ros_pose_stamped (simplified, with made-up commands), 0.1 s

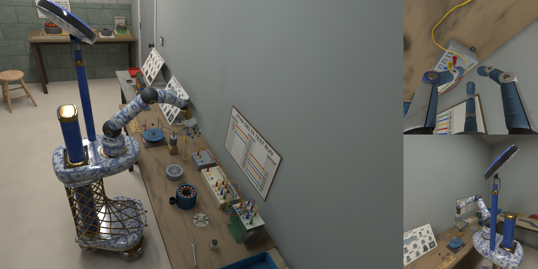R 612 -24 189, 34 -20 -92, 93 20 31, 30, tips 0 -23 146, 20 12 147, -20 11 146. Base. Camera -66 -1369 1302, 38 71 -59, 91 -40 11
pose: {position: {x: 0.6121, y: -0.0240, z: 0.1890}, orientation: {x: 0.632, y: 0.748, z: 0.036, w: 0.200}}
gripper: {position: 0.0300}
thumb: {thumb_x: 0.0000, thumb_y: -0.0232, thumb_z: 0.1465}
index: {index_x: 0.0198, index_y: 0.0117, index_z: 0.1469}
middle: {middle_x: -0.0198, middle_y: 0.0114, middle_z: 0.1463}
base: {forward: 0.0000, left: 0.0000, turn_left: 0.000}

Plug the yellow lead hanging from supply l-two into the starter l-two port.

pose: {position: {x: 0.6116, y: 0.0006, z: 0.1859}, orientation: {x: 0.510, y: 0.831, z: 0.014, w: 0.220}}
gripper: {position: 0.0304}
thumb: {thumb_x: 0.0000, thumb_y: -0.0236, thumb_z: 0.1467}
index: {index_x: 0.0202, index_y: 0.0118, index_z: 0.1464}
middle: {middle_x: -0.0199, middle_y: 0.0114, middle_z: 0.1462}
